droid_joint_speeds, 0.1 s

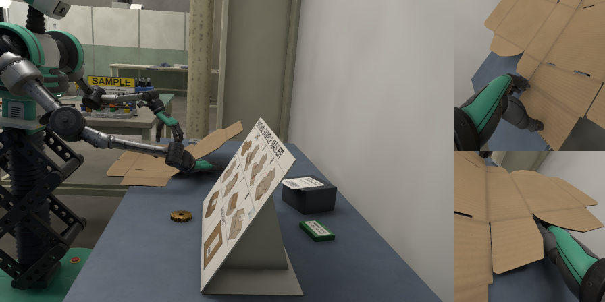R joints 48 17 -22 42 82 -55 -77, 649 -165 766, 19 25 -95, 54 78 32, 29, tips 56 104 75, 26 141 100, 4 153 102, -18 145 97, -40 122 86. L joints 18 46 -21 110 47 -64 1, 489 225 828, -1 1 -100, -88 47 1, 85, tips 15 3 124, 21 -96 125, 4 -97 125, -12 -98 122, -28 -96 106. Torso joints 269. Base. Camera 660 -1420 1232, 6 96 -26, 100 -5 6

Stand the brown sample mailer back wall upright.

[0.01, -0.01, -0.01, -0.02, -0.01, 0.01, 0.00, 0.70, 0.000, 0.000, 0.000, 0.000, 0.000, 0.000, 0.000, 0.000, 0.000, 0.000, 0.000, 0.000, 0.000, 0.000, 0.000, -0.09, -0.05, -0.05, -0.16, -0.05, 0.20, -0.09, 0.11, 0.000, 0.000, 0.000, 0.000, 0.000, 0.000, 0.000, 0.000, 0.000, 0.000, 0.000, 0.000, 0.000, 0.000, 0.000, 0.000, 0.000, 0.000, 0.00]
